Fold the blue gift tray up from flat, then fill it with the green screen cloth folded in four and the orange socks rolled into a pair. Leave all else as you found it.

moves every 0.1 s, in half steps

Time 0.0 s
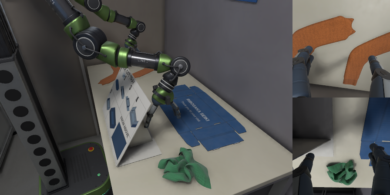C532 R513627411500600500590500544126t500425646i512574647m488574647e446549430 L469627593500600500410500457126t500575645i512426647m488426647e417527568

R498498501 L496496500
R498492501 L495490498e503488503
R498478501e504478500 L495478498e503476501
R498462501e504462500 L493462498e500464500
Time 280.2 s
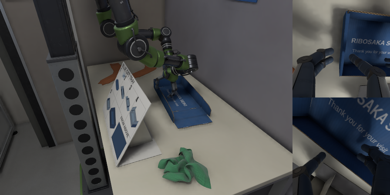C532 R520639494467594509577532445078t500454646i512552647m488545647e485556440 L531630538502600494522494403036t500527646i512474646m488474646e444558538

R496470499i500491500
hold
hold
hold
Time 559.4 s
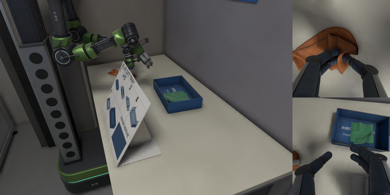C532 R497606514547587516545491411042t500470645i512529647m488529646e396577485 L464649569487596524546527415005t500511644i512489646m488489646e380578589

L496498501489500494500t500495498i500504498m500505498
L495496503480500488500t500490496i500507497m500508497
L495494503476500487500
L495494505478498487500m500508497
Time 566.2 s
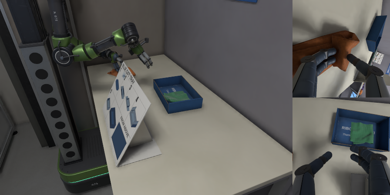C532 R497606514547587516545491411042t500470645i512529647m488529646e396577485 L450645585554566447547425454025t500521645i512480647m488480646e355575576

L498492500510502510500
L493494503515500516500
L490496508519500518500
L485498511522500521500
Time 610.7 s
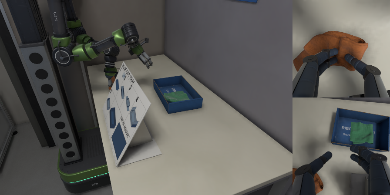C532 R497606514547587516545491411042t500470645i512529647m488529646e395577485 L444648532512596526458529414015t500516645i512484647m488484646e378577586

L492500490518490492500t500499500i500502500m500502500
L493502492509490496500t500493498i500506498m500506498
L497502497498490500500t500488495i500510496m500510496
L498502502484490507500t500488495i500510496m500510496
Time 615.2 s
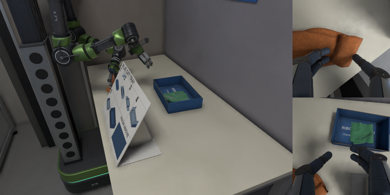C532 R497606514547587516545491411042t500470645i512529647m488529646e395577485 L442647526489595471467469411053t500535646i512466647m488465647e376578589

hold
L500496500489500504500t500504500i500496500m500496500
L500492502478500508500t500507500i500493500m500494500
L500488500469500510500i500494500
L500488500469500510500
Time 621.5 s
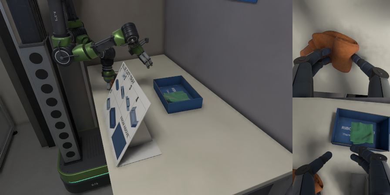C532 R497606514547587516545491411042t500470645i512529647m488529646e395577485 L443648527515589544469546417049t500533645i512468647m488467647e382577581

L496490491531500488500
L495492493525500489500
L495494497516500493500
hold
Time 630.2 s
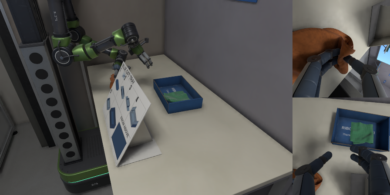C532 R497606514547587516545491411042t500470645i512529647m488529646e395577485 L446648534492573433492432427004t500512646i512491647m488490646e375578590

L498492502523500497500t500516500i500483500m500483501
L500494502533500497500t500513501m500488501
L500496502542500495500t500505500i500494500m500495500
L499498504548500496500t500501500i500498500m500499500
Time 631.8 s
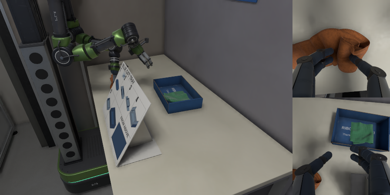C532 R497606514547587516545491411042t500470645i512529647m488529646e395577485 L446648539501599512490512401037t500527645i512474646m488474646e373578590

hold
hold
L498502500
Lt500500501
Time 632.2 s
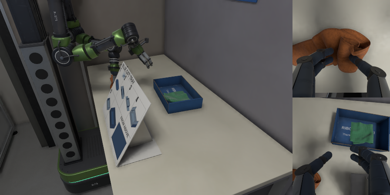C532 R497606514547587516545491411042t500470645i512529647m488529646e395577485 L446648539501598519490519402036t500527645i512474646m488474646e374578589

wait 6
Lt500501500
Lt500497500i500502500m500502500
L497500497506498499500t500494500i500505500m500505500
L498498491515496497500
L497498487525494497500t500495500i500505500m500505500
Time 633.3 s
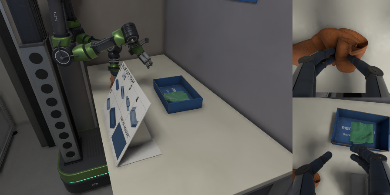C532 R497606514547587516545491411042t500470645i512529647m488529646e395577485 L446648538502598521490521403028t500522646i512477646m488477647e375578589

L497496485531492497500t500496500i500505500m500505500
L496498483535490497500t500498500i500505500
L496498483537488498500t500496498i500503499m500503499
L496500483537486498500t500491497i500506498m500506498
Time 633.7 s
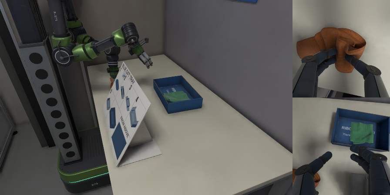C532 R497606514547587516545491411042t500470645i512529647m488529646e395577485 L446647536501592538495538408018t500517645i512482646m488482646e379577585

L498500483535486499500t500490497i500507498m500507498
L499500487529486500500t500493498i500505499
L498500491518488500500t500497500m500503500
L497500495510488500500t500500501i500501500m500501500
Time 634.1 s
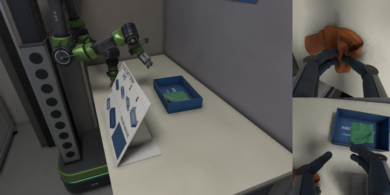C532 R497606514547587516545491411042t500470645i512529647m488529646e395577485 L446647535499585552501552415006t500509643i512486645m488487645e385576578

Lt500501501m500500501
L498498500502494500500t500502501i500500501m500499500
Lm500499501
L498500502t500502501
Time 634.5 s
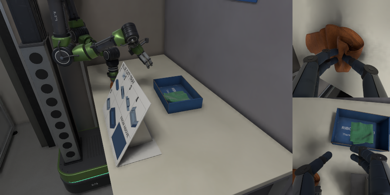C532 R497606514547587516545491411042t500470645i512529647m488529646e395577485 L446647534496584555505555417008t500511644i512485646m488486646e386576577

L498500502i500499500
hold
hold
R498498502
hold
Lt500502501
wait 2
L498500502490500498500
L497500503480500498500
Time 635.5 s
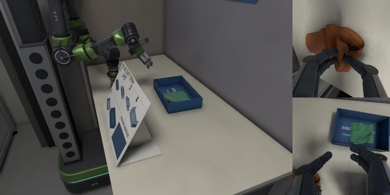C532 R497606514547587516545491411042t500470645i512529647m488529646e396577485 L446647534496584554505554416011t500512645i512484646m488485646e386576577

L497502505468500497500
L496502507458500497500
L496502507452500496500
L498502510450500495500
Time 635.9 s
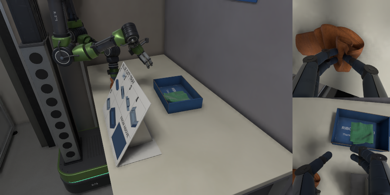C532 R497606514547587516545491411042t500470645i512529647m488529646e396577485 L446648534497592540506540409011t500512645i512484646m488485646e380577584

L498504510450500495500
L498504510450500495500
L496504507450500495500
L496504507452498496500
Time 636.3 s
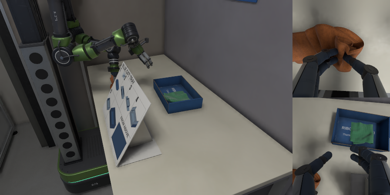C532 R497606514547587516545491411042t500470645i512529647m488529646e396577485 L446649535499599511506511401011t500513645i512484646m488485646e372578591

L497506505458498497500
L499504504468498497500
L500504502480500498500
hold
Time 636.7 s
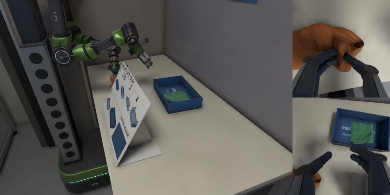C532 R497606514547587516545491411042t500470645i512529647m488529646e396577485 L446649536500600493507493401012t500513645i512484646m488485646e367578593

hold
L498502500m500499500
hold
hold
L498500502490500500500t500503501i500498501m500497501
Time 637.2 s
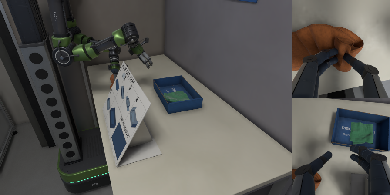C532 R497606514547587516545491411042t500470645i512529647m488529646e396577485 L446649536501599490507490401012t500513645i512484646m488485646e367578593

L496500501478500499500t500513501i500489501m500488501
L495498503464500498500t500524501i500479501m500478501
L495498503456500497500t500526500i500478500m500477500
L497494503450500495500t500520499i500484499m500480499
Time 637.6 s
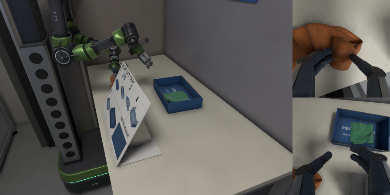C532 R497606514547587516545491411042t500470645i512529647m488529646e396577485 L445649536501598478507478403041t500529646i512471648m488472647e364577593

L497492505450500495500t500510499i500489499m500489499
L499494506450500495500t500503499i500490499m500492499
L499496506452500496500i500491500m500493500
L499496504458500497500t500499500i500492500
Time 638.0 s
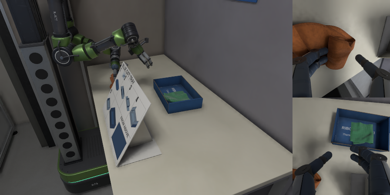C532 R497606514547587516545491411042t500470645i512529647m488529646e396577485 L445647536503587450506450413066t500543645i512461646m488460646e363577592

L498496500466500497500i500492500m500494501
L499498496478500499500
L497500493488500499500i500494501
L498500491498500500500m500496501
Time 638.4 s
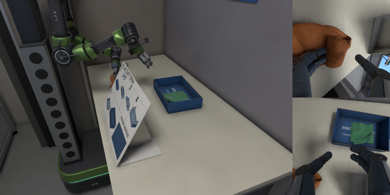C532 R497606514547587516545491411042t500470645i512529647m488529646e396577485 L445646536504579439506439421067t500542645i512458645m488458646e364577591

L498500489504500501500
L499500485512500501500m500497501
L497502485516500501500i500497501m500498501
L498502483518502502500i500499501m500499501
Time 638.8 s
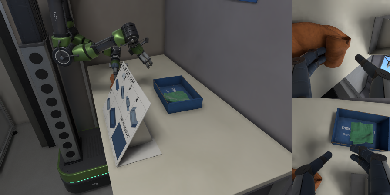C532 R497606514547587516545491411042t500470645i512529647m488529646e396577485 L446645534504582442506442419069t500542645i512456646m488456647e363577592

L497502485518502502500m500500501
L499500484518502502500i500501500m500501500
L499500485518500502500i500501500m500502500
L499500485518500502500i500502500
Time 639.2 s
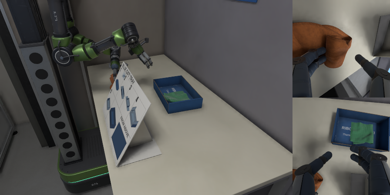C532 R497606514547587516545491411042t500470645i512529647m488529646e396577485 L446645532503586450506449414069t500542645i512456647m488456647e363577592

L499500487518500502500i500502500m500502499
L500502492518500500500i500502500
L499502494516500499500
L499502496512500501500
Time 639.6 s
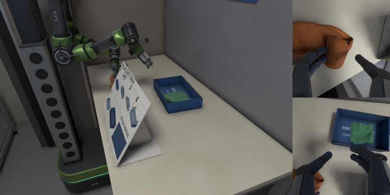C532 R497606514547587516545491411042t500470645i512529647m488529646e396577485 L446646531503591459506459409067t500542645i512458647m488459646e364577593

L499500496508500500500i500501500
L498500498
hold
L498500500502500500500
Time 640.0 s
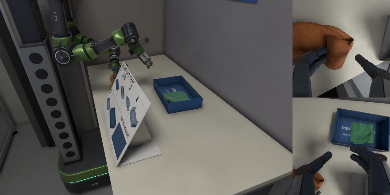C532 R497606514547587516545491411042t500470645i512529647m488529646e396577485 L446646530503593463506463408067t500542645i512458647m488459646e364577593

hold
hold
hold
L498500502502500500500
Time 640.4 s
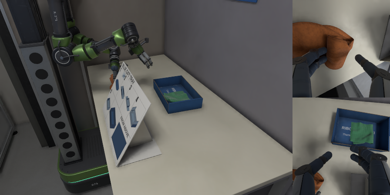C532 R497606514547587516545491411042t500470645i512529647m488529646e396577485 L446646530502593463506463407067t500542645i512458647m488459646e364577593

L498498502508500500500
L497498503516502501500
L499496504524502501500
L499496506531504500500
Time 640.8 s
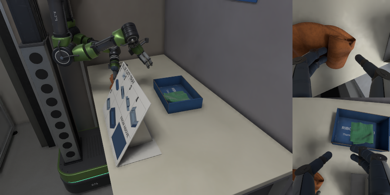C532 R497606514547587516545491411042t500470645i512529647m488529646e396577485 L446646531501596471506471404067t500542645i512458647m488459646e365577593

L500496508535504501500
L499498512536504502500
L499500514536502502500
L498500518535502501500
